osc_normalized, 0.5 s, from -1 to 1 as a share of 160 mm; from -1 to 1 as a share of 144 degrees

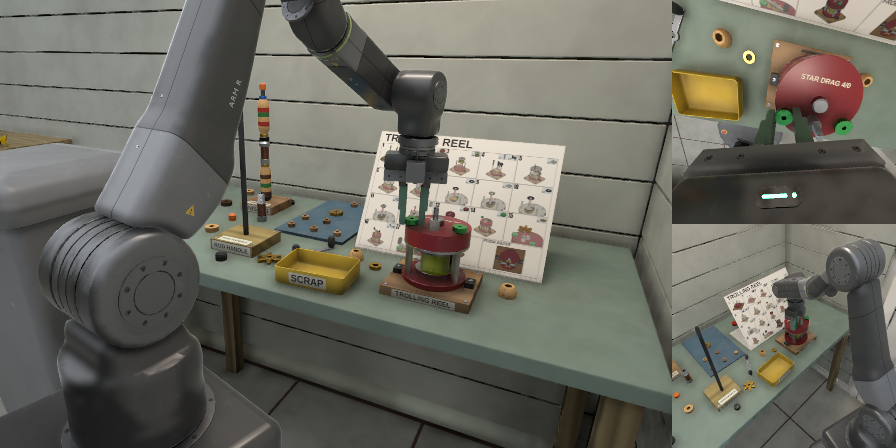R 589 -14 146, 0 0 -100, 54 -84 0, 24. Base. Camera -113 -454 417, 70 63 -33, 67 -74 2

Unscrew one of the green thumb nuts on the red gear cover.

[0.000, 0.000, 0.002, 0.000, 0.000, 0.446, 0.99, 0.000, 0.000, 0.000]
